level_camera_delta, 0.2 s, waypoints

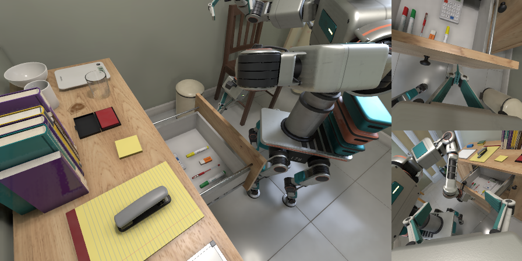R 171 262 911, 12 47 -87, -97 22 -2, 144. L 145 621 684, -42 89 -18, -54 -8 84, 0. Camera 1347, 5 73 68, 100 -7 0

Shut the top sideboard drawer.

R500500500500500500501 L491500493
